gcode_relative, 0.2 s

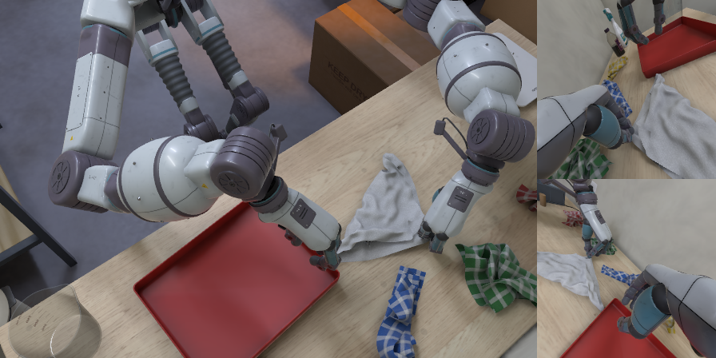R 844 -224 980, 0 1 -100, 93 38 0, 27, tips 22 34 153, 30 81 154, 6 82 154. L 945 19 898, 0 0 -100, -42 91 0, 0, tips 19 -50 154, 30 -58 154, 4 -59 154. Base. Camera 1067 -472 1790, -41 29 -87, 58 81 0

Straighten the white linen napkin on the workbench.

T1 G91 G1 X0.0 Y0.0 Z0.0 A0.0 B0.0 C0.0 S26.9
T2 G91 G1 X-5.2 Y-0.9 Z12.9
